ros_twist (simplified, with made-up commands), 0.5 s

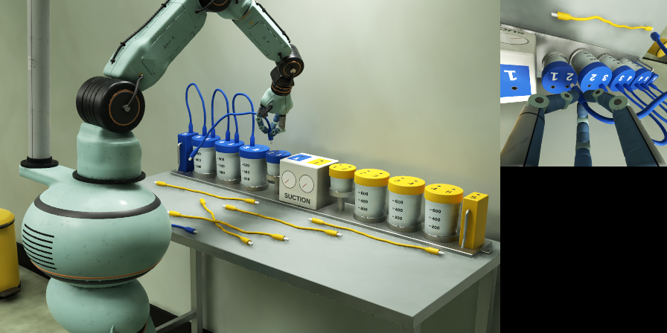R 613 46 215, 21 43 -88, 21 86 47, 8, tips 0 -16 144, 10 3 146, -9 3 145. Base. Camera -978 -1271 676, 72 63 -27, 66 -75 0

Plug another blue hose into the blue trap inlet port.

twist: {linear: {x: 0.052, y: -0.011, z: -0.016}, angular: {x: 0.13, y: 0.08, z: 0.41}}
gripper: {position: 0.018}
thumb: {thumb_x: 0.000, thumb_y: 0.000, thumb_z: 0.000}
index: {index_x: 0.000, index_y: 0.000, index_z: 0.000}
middle: {middle_x: 0.000, middle_y: 0.000, middle_z: 0.000}
cmd_vel: {linear: {x: 0.000, y: 0.000}, angular: {z: 0.000}}
